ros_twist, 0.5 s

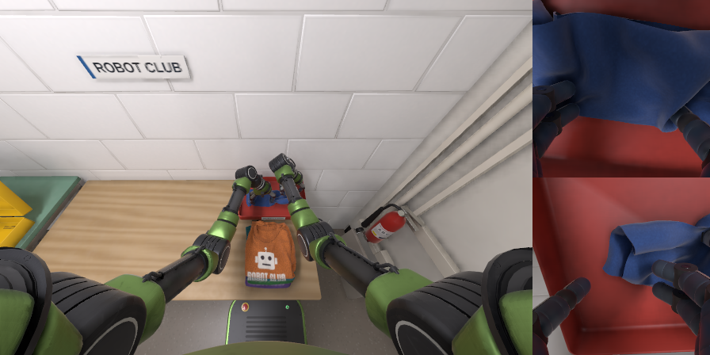R 628 -131 63, 0 -1 -100, -3 100 -1, 57, tips 0 -38 146, 12 36 146, -12 37 147. L 598 21 23, 0 2 -100, 3 -100 -2, 83, tips 0 51 146, 12 -50 147, -12 -47 147. Base. Head 0 52. Camera 110 0 856, 61 0 -79, 0 -100 0

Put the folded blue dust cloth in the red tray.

right_twist: {linear: {x: 0.000, y: 0.000, z: 0.000}, angular: {x: 0.00, y: 0.00, z: 0.00}}
right_gripper: {position: 0.057}
right_thumb: {thumb_x: 0.000, thumb_y: 0.000, thumb_z: 0.000}
right_index: {index_x: 0.000, index_y: 0.000, index_z: 0.000}
right_middle: {middle_x: 0.000, middle_y: 0.000, middle_z: 0.000}
left_twist: {linear: {x: -0.002, y: 0.013, z: 0.000}, angular: {x: 0.00, y: 0.00, z: 0.00}}
left_gripper: {position: 0.080}
left_thumb: {thumb_x: 0.000, thumb_y: -0.003, thumb_z: 0.000}
left_index: {index_x: 0.000, index_y: 0.005, index_z: 0.000}
left_middle: {middle_x: 0.000, middle_y: 0.003, middle_z: -0.003}
cmd_vel: {linear: {x: 0.000, y: 0.000}, angular: {z: 0.000}}
head: {pan: 0.00, tilt: 0.00}
